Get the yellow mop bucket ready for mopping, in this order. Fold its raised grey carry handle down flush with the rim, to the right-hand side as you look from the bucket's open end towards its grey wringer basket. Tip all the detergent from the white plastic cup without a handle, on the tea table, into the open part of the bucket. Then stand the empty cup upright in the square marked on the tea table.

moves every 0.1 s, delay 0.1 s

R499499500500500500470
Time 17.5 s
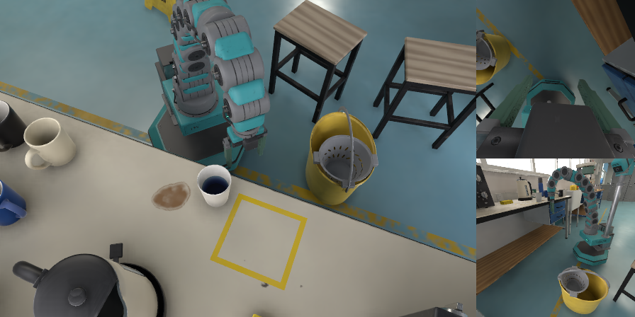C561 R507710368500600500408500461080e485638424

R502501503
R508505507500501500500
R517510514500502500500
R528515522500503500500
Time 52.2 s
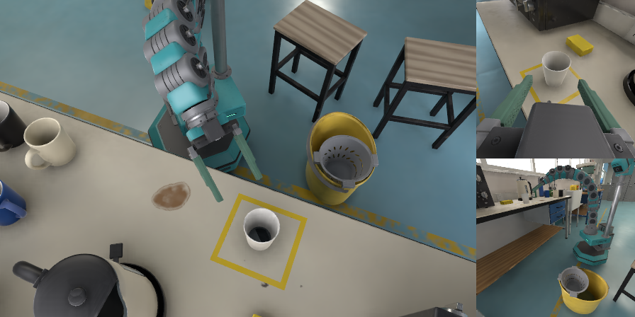C561 R504660322546550427415500447080e468634434

hold
hold
hold
hold
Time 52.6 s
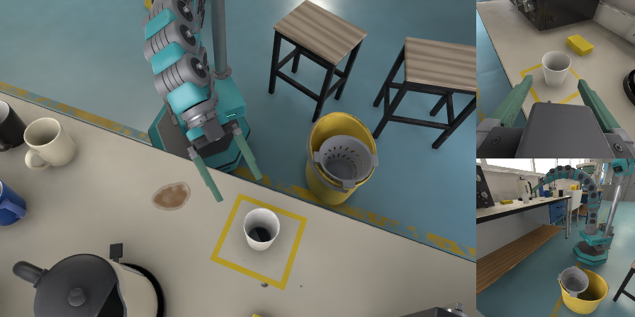C561 R504660322546550427415500447080e468634434

hold
hold
hold
hold
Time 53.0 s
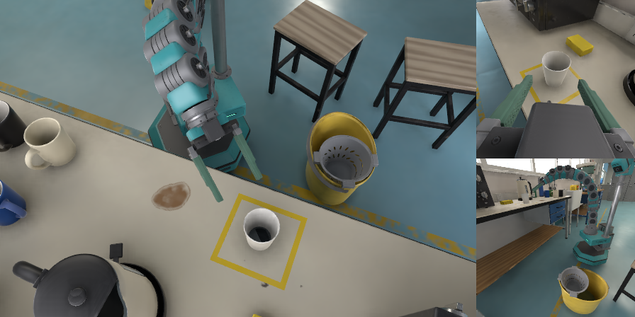C561 R504660322546550427415500447080e468634434

hold
hold
hold
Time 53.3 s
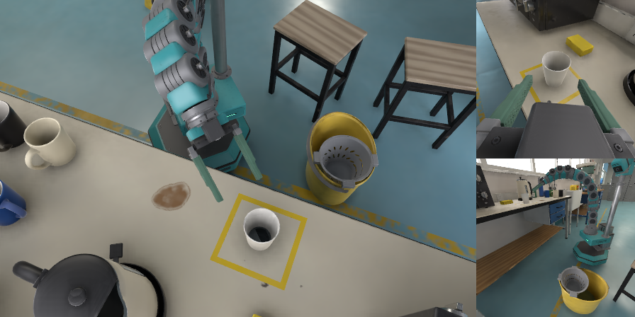C561 R504660322546550427415500447080e468634434

R499499501
done
